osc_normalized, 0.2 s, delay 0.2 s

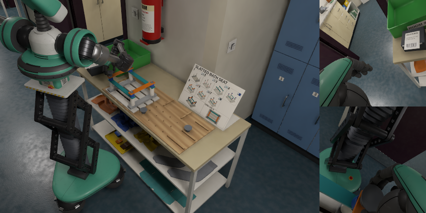R 401 -102 177, 0 0 -100, -87 49 0, 34, tips 15 18 124, 24 69 125, 7 66 125, -10 40 66, -21 39 59. L 329 378 331, 0 0 -100, -100 -1 0, 96, tips 15 12 123, 21 -106 124, 4 -106 125, -13 -107 122, -28 -104 102. Base. Camera -978 -984 1220, 72 26 -65, 35 -94 2

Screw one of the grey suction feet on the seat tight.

[-0.002, -0.001, -0.001, 0.000, 0.001, -0.308, 0.72, 0.000, 0.000, 0.000, -0.002, -0.008, -0.004, 0.002, -0.012, -0.006, 0.000, 0.000, -0.015, 0.000, 0.006, -0.011, 0.000, 0.000, 0.000, 0.000, 0.000, 0.000, -1.00, 0.000, 0.000, 0.000, 0.000, 0.000, 0.000, 0.000, 0.000, 0.000, 0.000, 0.000, 0.000, 0.000, 0.000, 0.000, 0.000, 0.000, 0.000]
